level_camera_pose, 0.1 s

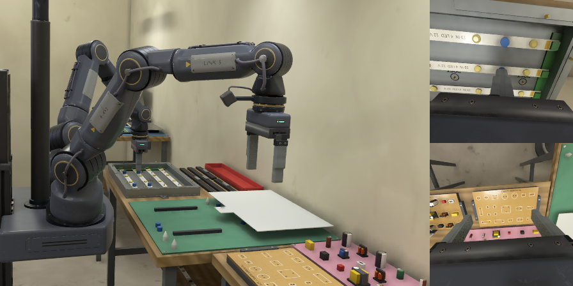R 112 207 1005, 0 100 0, -35 0 94, 110. L -287 432 1999, 0 100 1, -34 -1 94, 0. Base. Camera 465, 1 15 99, 100 -6 0
R528552501500600500465500594110 L428608750500600501466499594000 B500500500

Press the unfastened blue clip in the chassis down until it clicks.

R528552502500600500465500594110 L428611750500600500466500594000
